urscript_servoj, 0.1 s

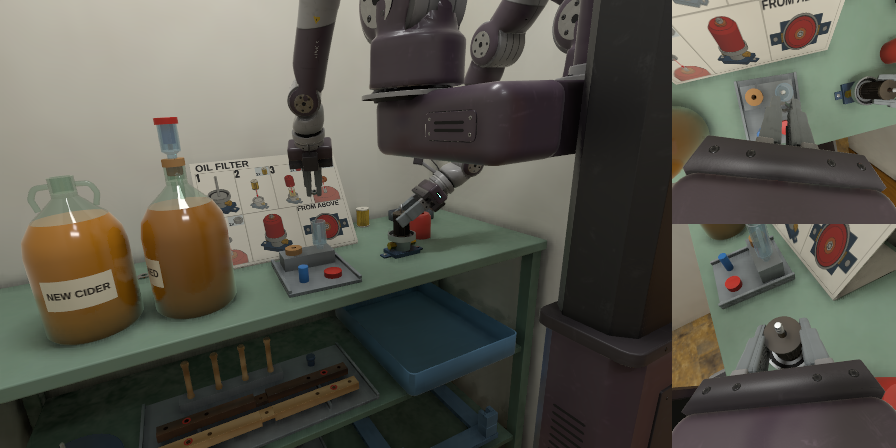R joints 4 42 81 48 -81 -51 -168, 419 -42 98, 27 75 -60, 94 -34 0, 41. L joints 6 -7 92 66 61 14 92, 447 184 202, 38 -17 -91, -41 -91 0, 12. Torso joints 848. Base. Camera -354 499 361, 87 -40 -28, -43 -90 -6
servoj([0.0712, 0.7311, 1.4125, 0.8356, -1.4205, -0.8941, -2.9409]) # right
rq_move(143) # right
servoj([0.1082, -0.1204, 1.6129, 1.1490, 1.0563, 0.2436, 1.6096]) # left
rq_move(221) # left
set_torso([0.848])
set_base([0.000, 0.000, 0.0000])

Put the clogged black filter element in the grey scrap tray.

servoj([0.0723, 0.6958, 1.4209, 0.8586, -1.4245, -0.8939, -2.9363]) # right
rq_move(149) # right
servoj([0.1084, -0.1215, 1.6141, 1.1489, 1.0568, 0.2437, 1.6089]) # left
rq_move(232) # left
set_base([0.000, 0.000, -0.0002])
